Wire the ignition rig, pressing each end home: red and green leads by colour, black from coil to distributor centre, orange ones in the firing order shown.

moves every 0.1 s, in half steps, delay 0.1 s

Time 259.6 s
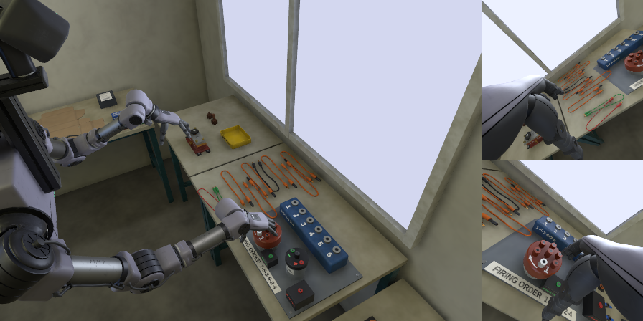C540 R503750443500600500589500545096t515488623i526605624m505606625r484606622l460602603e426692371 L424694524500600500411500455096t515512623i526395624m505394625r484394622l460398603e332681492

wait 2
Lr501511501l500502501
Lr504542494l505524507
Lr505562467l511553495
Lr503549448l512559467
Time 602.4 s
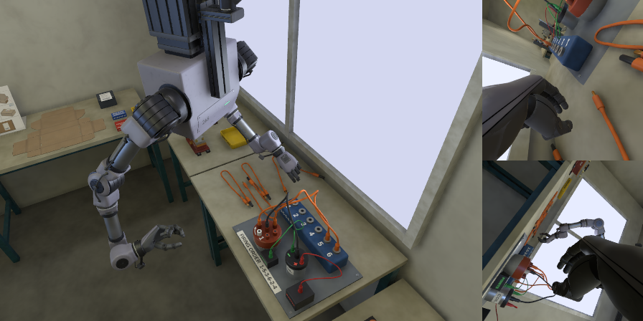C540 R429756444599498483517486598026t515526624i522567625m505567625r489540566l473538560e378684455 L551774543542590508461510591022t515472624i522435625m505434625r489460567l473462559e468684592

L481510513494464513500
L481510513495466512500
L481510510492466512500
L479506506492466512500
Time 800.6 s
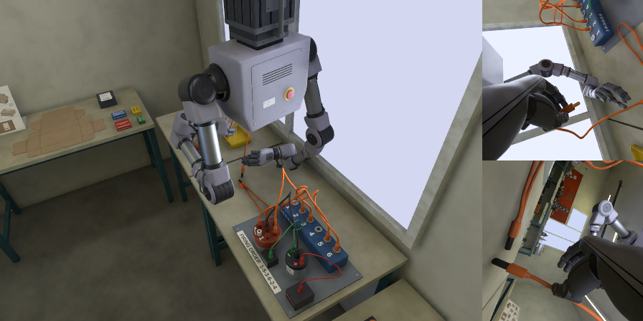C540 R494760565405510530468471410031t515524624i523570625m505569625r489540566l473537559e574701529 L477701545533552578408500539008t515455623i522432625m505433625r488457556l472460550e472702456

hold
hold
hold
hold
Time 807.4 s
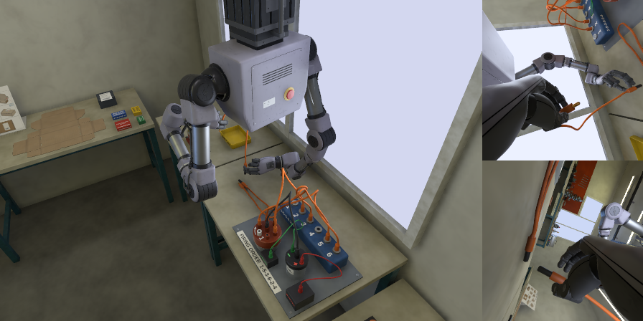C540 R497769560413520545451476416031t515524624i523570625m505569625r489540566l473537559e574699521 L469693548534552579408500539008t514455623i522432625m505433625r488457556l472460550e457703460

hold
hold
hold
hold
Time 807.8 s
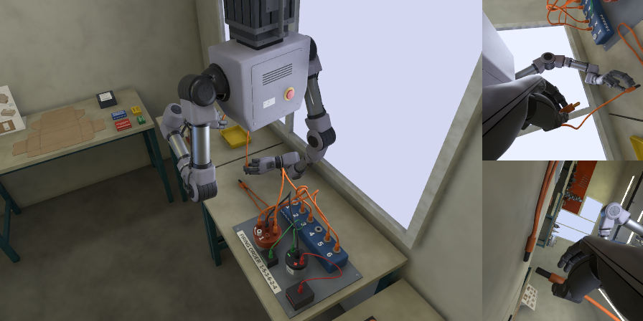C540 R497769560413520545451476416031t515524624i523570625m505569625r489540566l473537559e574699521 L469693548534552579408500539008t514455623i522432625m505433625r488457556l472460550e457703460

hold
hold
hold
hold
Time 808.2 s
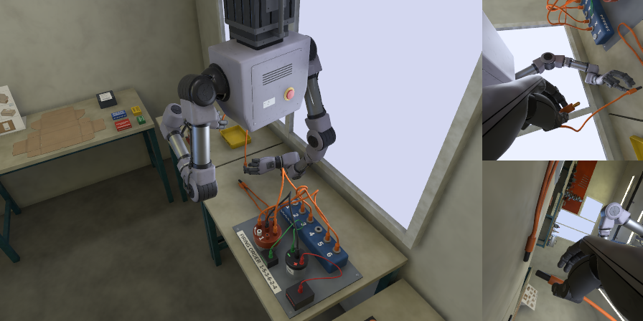C540 R497769560413520545451476416031t515524624i523570625m505569625r489540566l473537559e574699521 L469693548534552579408500539008t514455623i522432625m505433625r488457556l472460550e457703460

hold
hold
hold
hold
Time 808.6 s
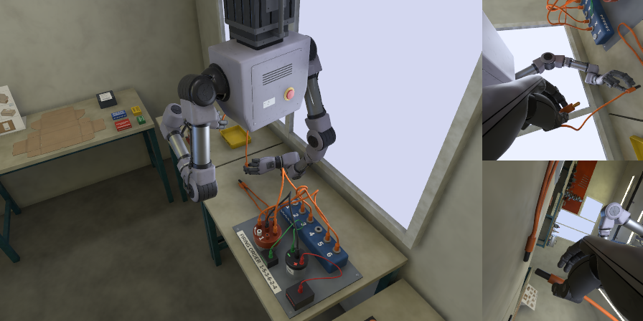C540 R497769560413520545451476416031t515524624i523570625m505569625r489540566l473537559e574699521 L469693548534552579408500539008t514455623i522432625m505433625r488457556l472460550e457703460

hold
hold
hold
hold
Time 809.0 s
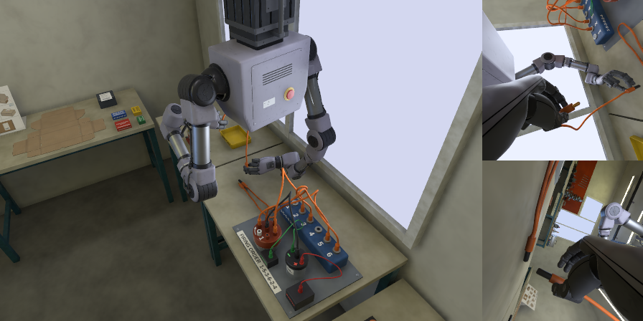C540 R497769560413520545451476416031t515524624i523570625m505569625r489540566l473537559e574699521 L469693548534552579408500539008t514455623i522432625m505433625r488457556l472460550e457703460

hold
hold
hold
hold
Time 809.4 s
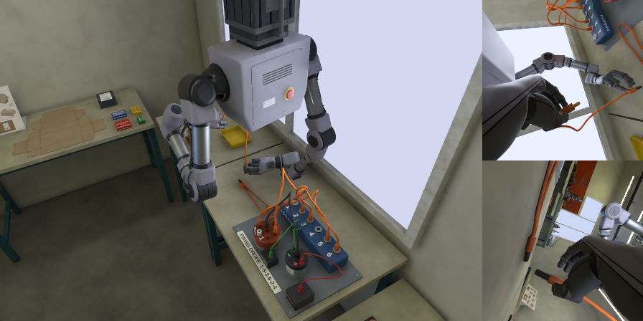C540 R497769560413520545451476416031t515524624i523570625m505569625r489540566l473537559e574699521 L469693548534552579408500539008t514455623i522432625m505433625r488457556l472460550e457703460

hold
hold
hold
hold
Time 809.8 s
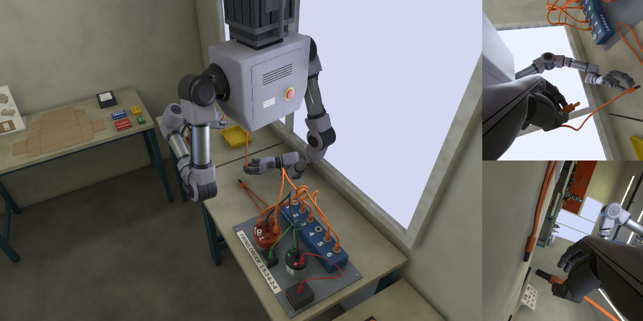C540 R497769560413520545451476416031t515524624i523570625m505569625r489540566l473537559e574699521 L469693548534552579408500539008t514455623i522432625m505433625r488457556l472460550e457703460

hold
hold
hold
hold
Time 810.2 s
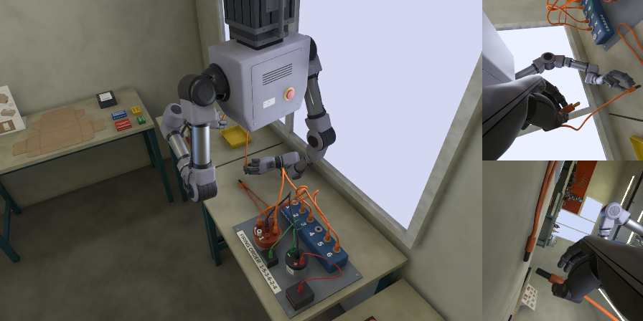C540 R497769560413520545451476416031t515524624i523570625m505569625r489540566l473537559e574699521 L469693548534552579408500539008t514455623i522432625m505433625r488457556l472460550e457703460

hold
hold
hold
hold
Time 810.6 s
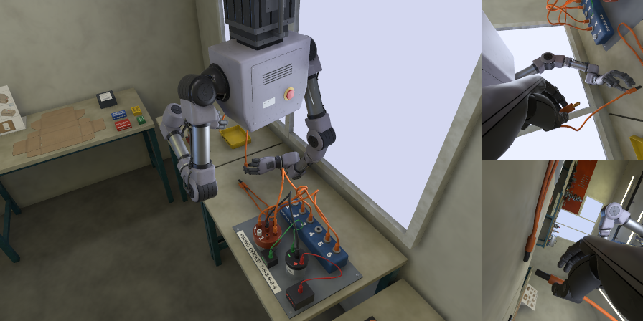C540 R497769560413520545451476416031t515524624i523570625m505569625r489540566l473537559e574699521 L469693548534552579408500539008t514455623i522432625m505433625r488457556l472460550e457703460

hold
hold
hold
hold
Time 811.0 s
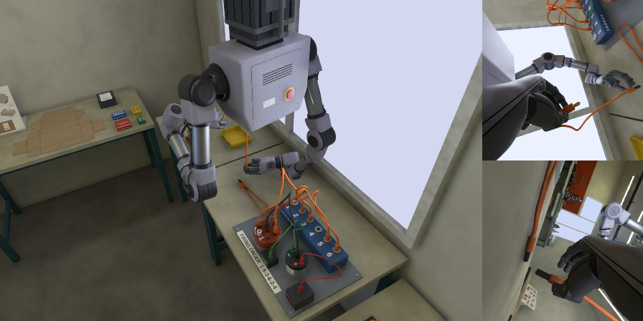C540 R497769560413520545451476416031t515524624i523570625m505569625r489540566l473537559e574699521 L469693548534552579408500539008t514455623i522432625m505433625r488457556l472460550e457703460

hold
hold
hold
hold
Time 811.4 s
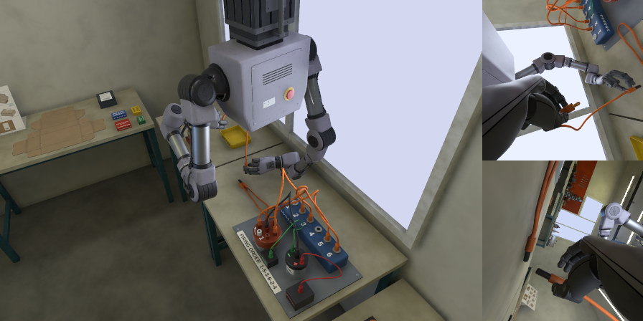C540 R497769560413520545451476416031t515524624i523570625m505569625r489540566l473537559e574699521 L469693548534552579408500539008t514455623i522432625m505433625r488457556l472460550e457703460

hold
hold
hold
hold
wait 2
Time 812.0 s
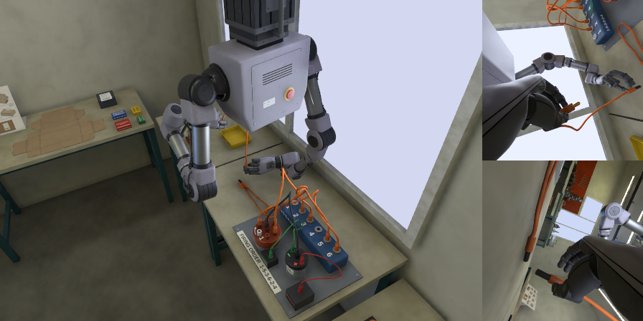C540 R497769560413520545451476416031t515524624i523570625m505569625r489540566l473537559e574699521 L469693548534552579408500539008t514455623i522432625m505433625r488457556l472460550e457703460

hold
hold
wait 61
R511494499504508501500
R520488501507514504500
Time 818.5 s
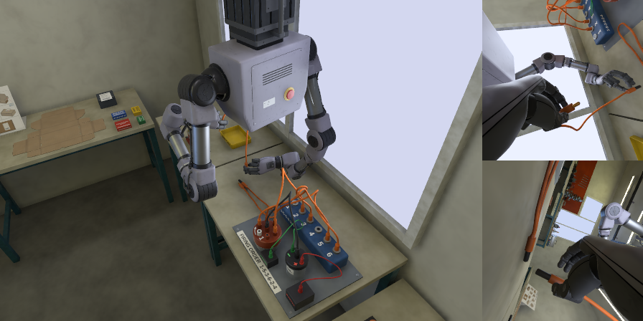C540 R497769560413520545451476416031t515524624i523570625m505569625r489540566l473537559e574699521 L469693548534552579408500539008t514455623i522432625m505433625r488457556l472460550e457703460

R510490506507512504500
R488496516506508502500
R476498519
R481500513
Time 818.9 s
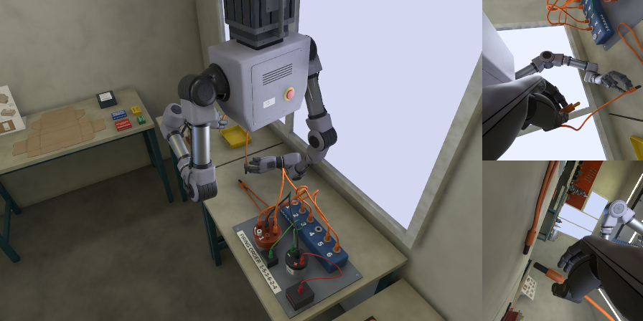C540 R498767563417516553445479419031t515524624i523570625m505569625r489540566l473537559e574698519 L469693548534552579408500539008t514455623i522432625m505433625r488457556l472460550e457703460

R491500508
hold
hold
Rt500502500i500497500m500497500
Rt500504500i500496500m500495500
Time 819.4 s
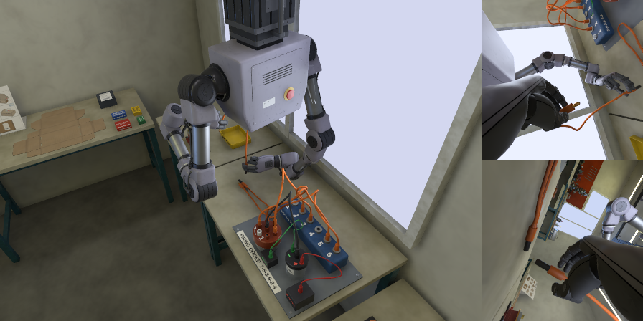C540 R496767564417516553445479419030t515524624i523570625m505569625r489540566l473537559e572699519 L469693548534552579408500539008t514455623i522432625m505433625r488457556l472460550e457703460

Ri500496500
Ri500496500m500495500
Rt500503500i500496500m500495500
Ri500495500m500495500
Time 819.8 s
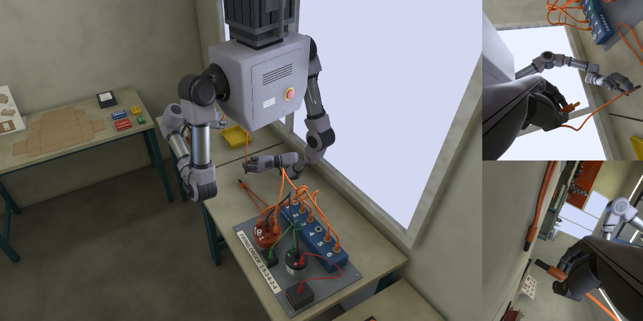C540 R496767564417516553445479419021t515528624i522564625m505563625r489540566l473537559e573698519 L469693548534552579408500539008t514455623i522432625m505433625r488457556l472460550e457703460

Rt500503500i500495500m500495500
Rt500503500i500495500m500495500
Rt500503500i500495500m500495500
Rt500498500i500500499m500495500
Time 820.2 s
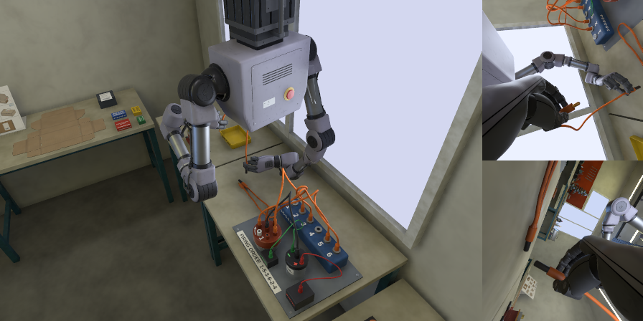C540 R496767564417516553445479419013t515530624i522559626m505557625r489540566l473537559e573698519 L469693548534552579408500539008t514455623i522432625m505433625r488457556l472460550e457703460

Rt500505499i500497499m500498499
Rt501516495i499493497m500495496r500500498l500500498
Rt502524492i499489496m500492495r500500497
Rr500500497l500500497
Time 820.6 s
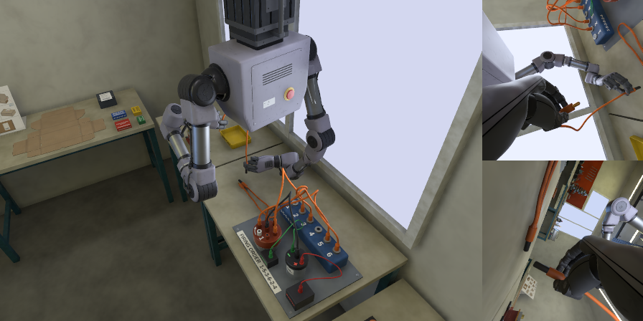C540 R496767564417516553445479419011t515531624i521558625m505556625r489540565l473538558e573698519 L469693548534552579408500539008t514455623i522432625m505433625r488457556l472460550e457703460

Ri499489496m500490495r500500497
Rt503522492i499488496r500500497l500500498
Rr500500497l500500498
Rt503523492i499487496m500489495r500501497l500500498
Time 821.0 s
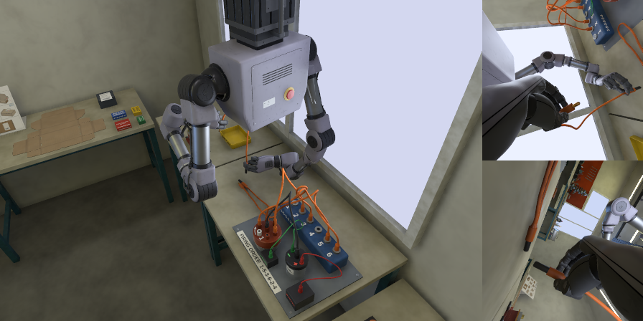C540 R496767564417516553445479419010t515532624i521558625m505555625r489540561l473538556e573698519 L469693548534552579408500539008t514455623i522432625m505433625r488457556l472460550e457703460

Rt503524491i499487495r500501497l500501498
Ri499486495m500488494l500501498
Rt503525491m500487494r500501498l500501498
hold
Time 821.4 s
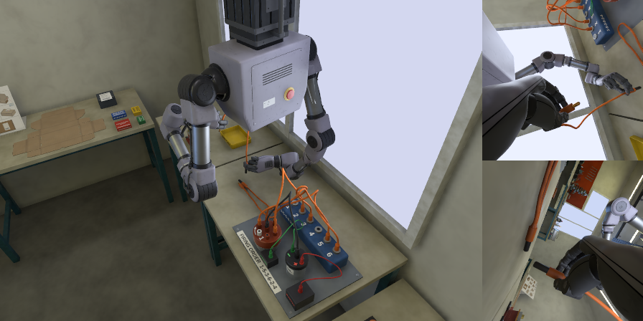C540 R496767564417516553445479419009t515532624i521558626m505555625r488541557l473538553e573698519 L469693548534552579408500539008t514455623i522432625m505433625r488457556l472460550e457703460

hold
R490486502500496506500t503526490i499485494r500501499l500501499 L503508497500502497500
R479468506501494511500 L505516494501506493500t504478489i499513496m500511496
R467450508503490518500t503525491i499486495l500501499 L508526488502508489500t504479490m500510496
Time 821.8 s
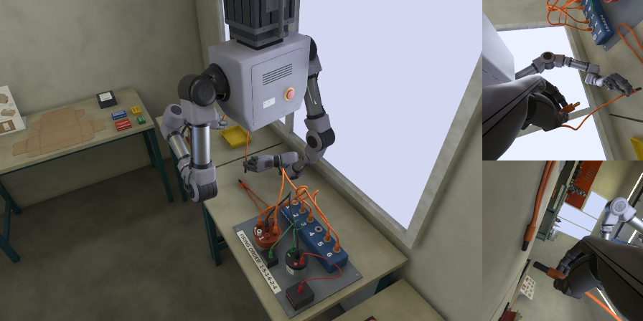C540 R495765564415514551447477418009t515532624i521558626m505555625r488543556l472539551e572699520 L469694547535552578408501540008t514455623i522432625m505433625r488457556l472460550e457703460

R461438509503488521500 L507532485502508486500t503480490i499512496
R454428511503486527500 L510538479502508483500t503480491i499512497
R450424512503486527500 L511538481503510481500t503481491m500509496
R451426511503486527500 L511538478503510481500i499511497
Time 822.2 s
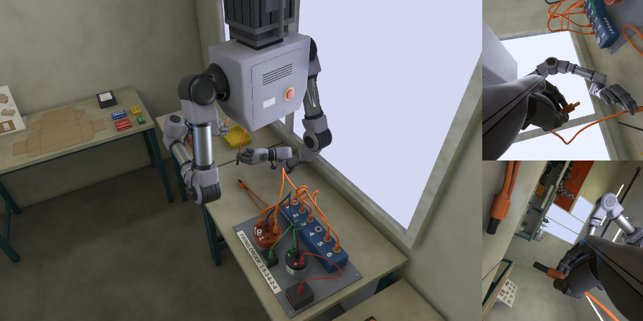C540 R486752566410499544458472414009t515532624i521558626m505555625r488543555l472540551e570700520 L471700544545546577412510546008t515456623i522432625m505433625r488457556l472460550e461702456

R457432510503486524500 L508534481502508483500m500509497
R465442507503488521500 L508528481500506487500t503481492
R471450506503490518500 L507524485502504489500
R476462506502492513500 L505518488502504491500
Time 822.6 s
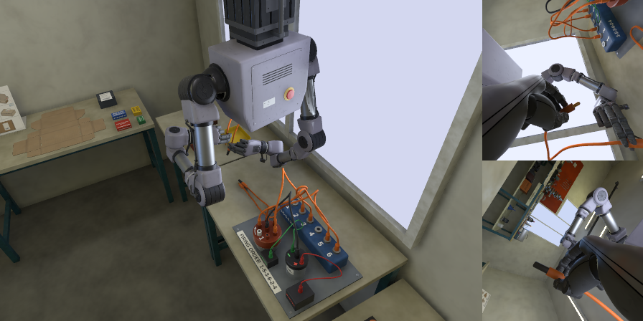C540 R478738567408485536470468410009t515532624i521558626m505555625r488543555l472540551e564701522 L474707540554540575416519550008t515456623i522432625m505433625r488457556l472460550e464701452

R483472504502494510500 L505514491501504493500
R490484502 L503506497
hold
R500500500 L500500500
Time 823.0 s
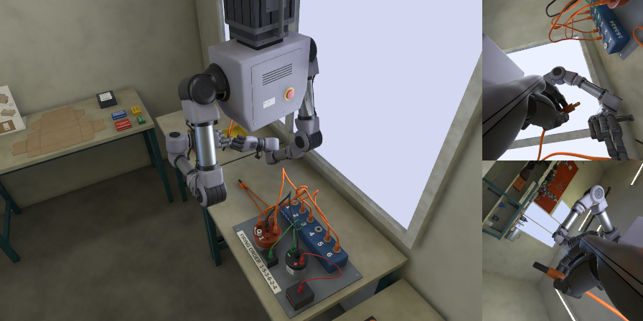C540 R475733567408479533475467409009t515532624i521558626m505555625r488543555l472540551e561702523 L474709538557537574418522552008t515455623i522432625m505433625r488457556l472460550e466701452

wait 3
B498507500
B493521501
B488536501
B485543501
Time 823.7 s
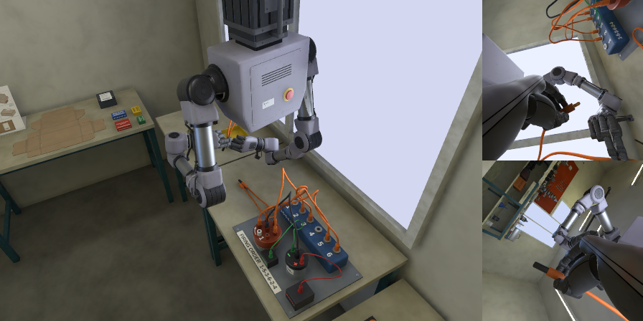C540 R473733566408479533475467409009t515532624i521558626m505555625r488543555l472540551e559702521 L473709536557537574418522552008t515455623i522432625m505433625r488457556l472460550e464701449

B485541501
B490529501
hold
hold
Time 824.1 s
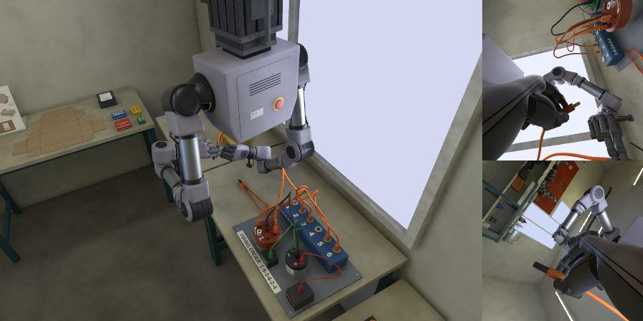C540 R463733550408479533475467409009t515532624i521558626m505555625r488543555l472540551e550702507 L463709521556537574417522552008t515455623i522432625m505433625r488457556l472460550e455701435

hold
hold
hold
hold
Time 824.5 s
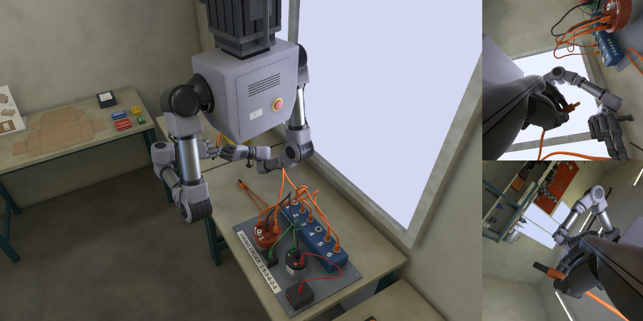C540 R463733551408479533475467409009t515532624i521558626m505555625r488543555l472540551e550702507 L463709521556537574417522552008t515455623i522432625m505433625r488457556l472460550e454701435

hold
hold
R519498490504494498500 L508502488501502498500
R541498477507486498500 L515506476505504497500
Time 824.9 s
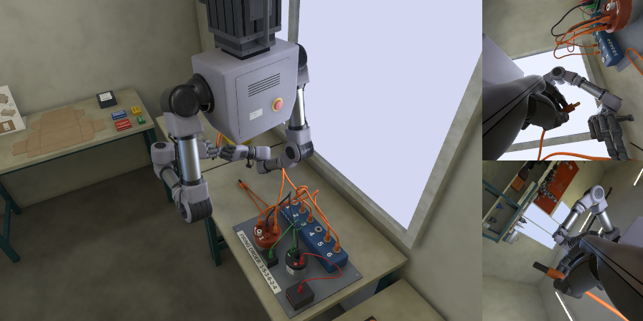C540 R463733551408479532475467409009t515532624i521558626m505555625r488543555l472540551e550702507 L463709521556537574417522552008t515455623i522432625m505433625r488457556l472460550e454701435

R565498461510478495500 L525508461510504495500
R577496453511472493500 L528510453511506493500
R588492446514468493500 L531512445511506493500
R591492446514466493500 L533512444512506492500
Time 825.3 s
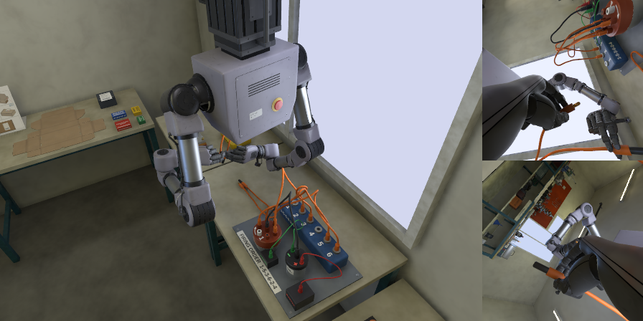C540 R477732542403481515490475404009t515532624i521558626m505555625r488543555l472540551e559700506 L468710513560530574420522556008t515455623i522432625m505433625r488457556l472460550e458697428

R594490446515464492500 L534510442512508492500
R594490446515464492500 L535510441512508492500
R591490446514464493500 L534508442512506495500
R591490443512462492500 L532508441512506495500
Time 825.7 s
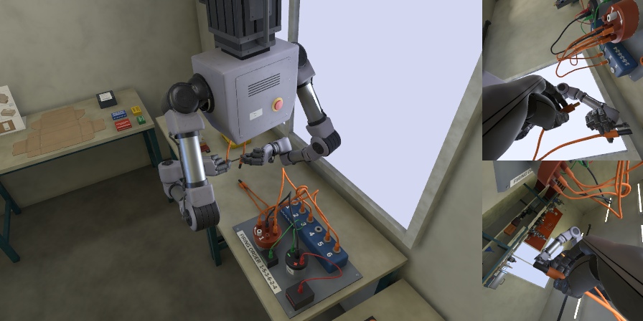C540 R493730532401486493509484402009t515532624i521558626m505555625r488543555l472540551e575695507 L474712503565521573424521561008t515455623i522432625m505433625r488457556l472460550e462691419

R591490446512462492500 L532508441511506493500
R588488449512464492500 L533508444511506493500
R588488449512464492500 L532508441511506493500
R588488449512464492500 L532506441511506493500
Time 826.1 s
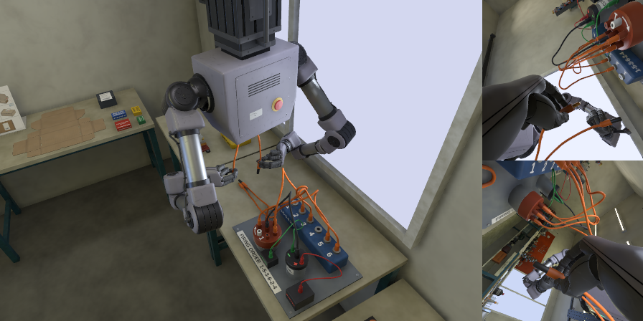C540 R512729520406493467533491406009t515532624i521558626m505555625r488543555l472540551e588688509 L481713491568512572427519566008t515455623i522432625m505433625r488457556l472460550e466684410

R587486451511464493500 L532506441511506493500
R587486451509464492500 L531504442512506495500
R504500501500500500500 L501500508497500500500
L487498531493498502500
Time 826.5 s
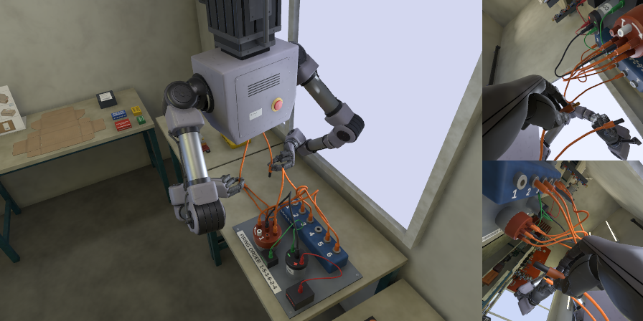C540 R524727512412499452548495412009t515532624i521558626m505555625r488543555l472540551e596682510 L488714478571503570430516570008t515455623i522432625m505433625r488457556l472460550e469677404

L488498529
R502498501
hold
R500500500
